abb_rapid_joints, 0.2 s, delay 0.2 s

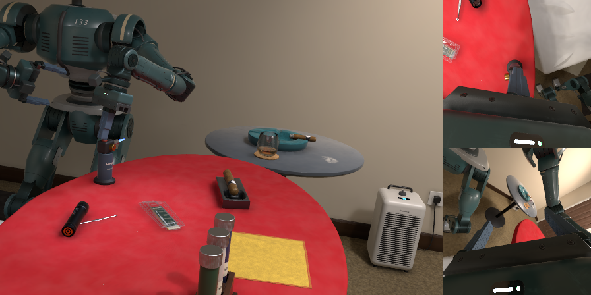R joints 67 8 -68 67 -42 93 -147, 367 90 207, -79 56 -24, 9 49 87, 110. L joints 56 48 -39 84 -113 95 -10, 558 332 136, 23 -14 -96, -54 -84 -1, 0. Torso joints 321. Camera 1732 812 482, -95 -13 -27, -16 98 10
T_ROB_R: MoveAbsJ [66.7,8.1,-67.9,67.2,-42.2,93.4,-147.1], vmax, fine, tool0;
T_ROB_R: g_MoveTo 109.6;
T_ROB_L: MoveAbsJ [56.3,47.6,-38.8,84.4,-113.5,95.4,-10.3], vmax, fine, tool0;
T_ROB_L: g_MoveTo 0.0;
Set_torso [321.2];

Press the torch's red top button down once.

T_ROB_R: MoveAbsJ [66.7,8.1,-67.9,67.2,-42.1,93.4,-147.0], vmax, fine, tool0;
T_ROB_L: MoveAbsJ [55.1,53.9,-35.2,97.4,-107.6,101.0,-2.9], vmax, fine, tool0;
T_ROB_L: g_MoveTo 42.2;
